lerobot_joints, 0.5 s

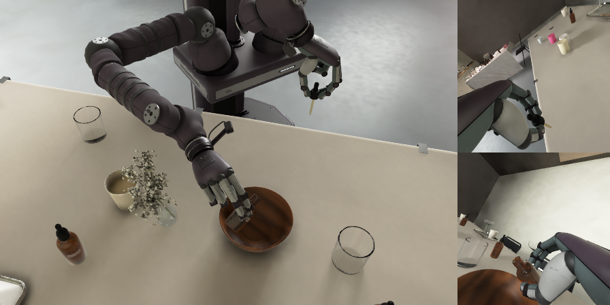R joints 80 63 91 91 53 -17 -123, 734 -444 116, 71 11 -70, 70 -19 68, 28, tips 16 18 140, 23 61 141, 5 60 141, -9 37 57, -23 36 52. L joints -68 58 -36 63 -21 86 102, 577 -133 203, 0 0 -100, -53 -85 0, 16, tips 15 -26 139, 23 -57 140, 6 -57 140, -9 -36 58, -23 -35 52. Torso joints 344. Camera 1112 -700 791, -59 35 -73, 51 86 -1
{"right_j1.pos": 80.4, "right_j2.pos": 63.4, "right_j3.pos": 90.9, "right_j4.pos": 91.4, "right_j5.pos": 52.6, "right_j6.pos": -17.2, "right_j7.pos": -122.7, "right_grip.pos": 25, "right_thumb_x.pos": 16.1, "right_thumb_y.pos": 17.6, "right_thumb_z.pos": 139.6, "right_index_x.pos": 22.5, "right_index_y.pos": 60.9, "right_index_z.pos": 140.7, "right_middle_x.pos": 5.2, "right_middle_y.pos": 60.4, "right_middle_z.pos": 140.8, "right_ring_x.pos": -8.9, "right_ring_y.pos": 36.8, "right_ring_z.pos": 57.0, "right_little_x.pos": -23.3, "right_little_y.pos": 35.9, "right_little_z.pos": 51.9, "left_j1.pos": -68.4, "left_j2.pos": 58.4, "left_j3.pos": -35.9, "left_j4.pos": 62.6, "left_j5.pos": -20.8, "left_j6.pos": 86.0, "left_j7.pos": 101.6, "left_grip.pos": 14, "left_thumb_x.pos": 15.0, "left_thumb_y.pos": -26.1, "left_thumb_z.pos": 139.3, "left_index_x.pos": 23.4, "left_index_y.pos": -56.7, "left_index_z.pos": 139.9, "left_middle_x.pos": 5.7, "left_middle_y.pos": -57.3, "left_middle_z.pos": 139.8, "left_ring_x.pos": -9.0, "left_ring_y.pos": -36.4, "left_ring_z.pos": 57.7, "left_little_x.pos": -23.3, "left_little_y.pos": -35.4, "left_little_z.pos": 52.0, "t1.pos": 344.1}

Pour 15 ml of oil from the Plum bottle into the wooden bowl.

{"right_j1.pos": 80.7, "right_j2.pos": 66.6, "right_j3.pos": 93.8, "right_j4.pos": 94.6, "right_j5.pos": 43.1, "right_j6.pos": -20.5, "right_j7.pos": -123.2, "right_grip.pos": 12, "right_thumb_x.pos": 19.0, "right_thumb_y.pos": 59.0, "right_thumb_z.pos": 125.4, "right_index_x.pos": 20.0, "right_index_y.pos": 39.9, "right_index_z.pos": 132.5, "right_middle_x.pos": 5.7, "right_middle_y.pos": 39.3, "right_middle_z.pos": 130.4, "right_ring_x.pos": -8.9, "right_ring_y.pos": 36.8, "right_ring_z.pos": 57.0, "right_little_x.pos": -23.3, "right_little_y.pos": 35.9, "right_little_z.pos": 51.9, "left_j1.pos": -68.3, "left_j2.pos": 58.4, "left_j3.pos": -35.9, "left_j4.pos": 62.7, "left_j5.pos": -20.8, "left_j6.pos": 86.0, "left_j7.pos": 101.6, "left_grip.pos": 1, "left_thumb_x.pos": 16.3, "left_thumb_y.pos": -38.5, "left_thumb_z.pos": 136.4, "left_index_x.pos": 22.4, "left_index_y.pos": -48.7, "left_index_z.pos": 137.9, "left_middle_x.pos": 5.8, "left_middle_y.pos": -52.3, "left_middle_z.pos": 137.1, "left_ring_x.pos": -9.0, "left_ring_y.pos": -36.5, "left_ring_z.pos": 57.7, "left_little_x.pos": -23.4, "left_little_y.pos": -35.4, "left_little_z.pos": 52.0, "t1.pos": 344.1}
